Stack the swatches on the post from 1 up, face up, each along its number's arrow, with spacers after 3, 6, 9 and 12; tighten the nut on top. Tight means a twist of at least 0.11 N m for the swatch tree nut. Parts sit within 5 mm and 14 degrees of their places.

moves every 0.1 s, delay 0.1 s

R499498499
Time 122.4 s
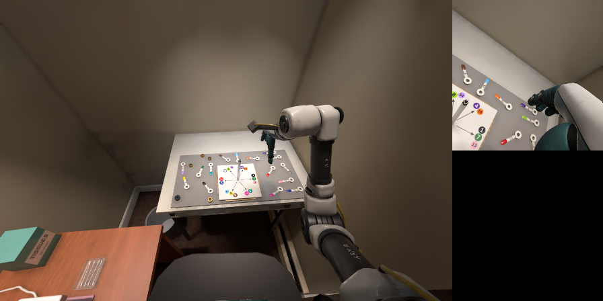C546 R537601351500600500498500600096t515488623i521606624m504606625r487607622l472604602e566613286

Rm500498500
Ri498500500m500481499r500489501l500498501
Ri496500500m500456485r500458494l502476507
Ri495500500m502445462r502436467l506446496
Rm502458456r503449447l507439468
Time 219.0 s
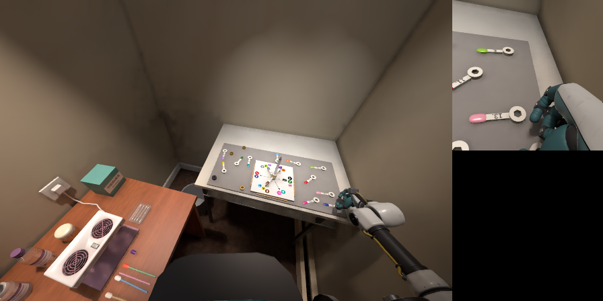C546 R633673333471592525566500575021t517522606i517572608m506543574r490540566l478540559e608603229

R508508489503510502500
R503504494
R500501497
hold
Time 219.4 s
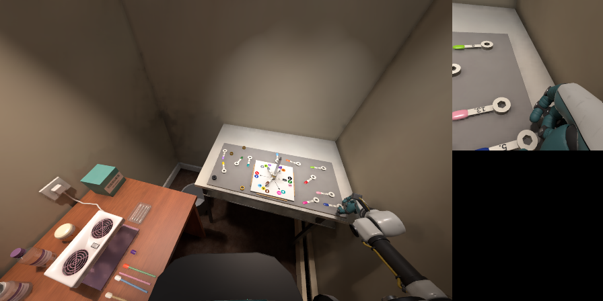C545 R636676330472591531574499567021t517522606i517572608m506543574r490540566l478540559e607604226

R499499500
hold
hold
R501503501500501501500
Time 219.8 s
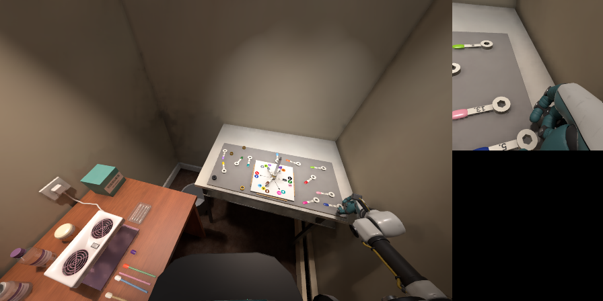C545 R636676330472591531574500567021t517522606i517572608m506543574r490540566l478540559e607604226

R502509502
R501512502
R500511501t500505500i500495500
R499506500
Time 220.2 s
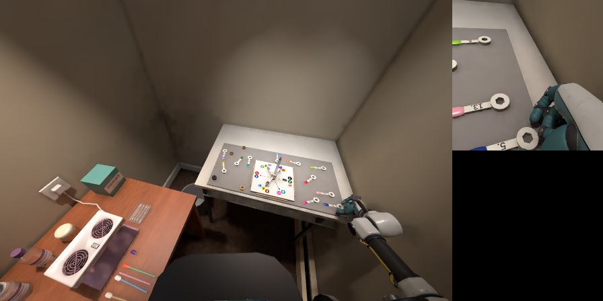C546 R636680330471590532575500566021t517522606i517572608m506543574r490540566l478540559e604607228

R499503500i500495500
Ri501495500
Rt500501500i500495500
Rt500498500i500499500
Rt500501499i500498498m500500498r500500498l501500499
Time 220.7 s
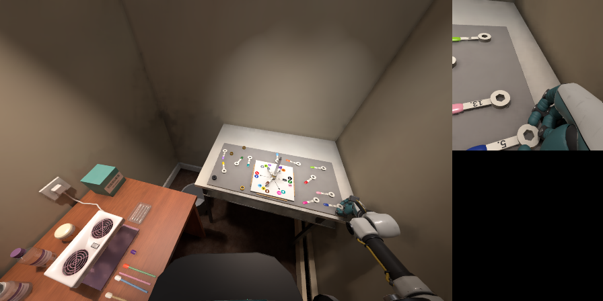C545 R637681330472590532575500566014t517526606i517566608m506543574r490540566l478540559e603609229

Rt500501499i500499498m500500497r500500497l501500497
Rt500503499i500498499m500500497
Rt500502500i500498500m500500497r500500497
R499496500m500500497r500501498l500500498
